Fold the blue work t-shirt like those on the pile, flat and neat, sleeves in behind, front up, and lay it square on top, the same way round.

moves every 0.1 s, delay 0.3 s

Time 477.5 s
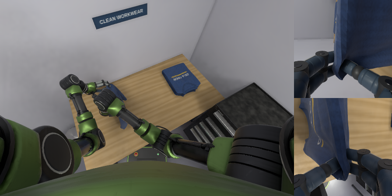C563 R460673316528589535579458544002t500491642i512509644m488510645e527648263 L435673360579542544463591479000t500505640i512490645m488489646e438653265 E500562

R501490499504499497500 L501489499502500497500
R501491499504499498500 L501490499502500497500
R501491498503499498500 L501491499
R501494498 L502494498501500498500
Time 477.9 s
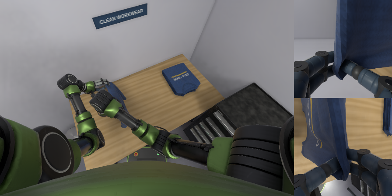C563 R460668316531586541576451543002t500491642i512509644m488510645e525647262 L435668360581537545468593482000t500505640i512490645m488489646e437652265 E500562

hold
hold
L501499499
hold
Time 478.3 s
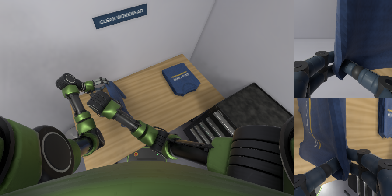C563 R460666316533583544574448542002t500491642i512509644m488510645e524647262 L435666360582534546470594483000t500505640i512490645m488489646e437652265 E500562

hold
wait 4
R504499500504498498500 L501500499501499500500
R506499502507495496500 L502500500501498499500
R509500503509493494500 L503500500501496498500
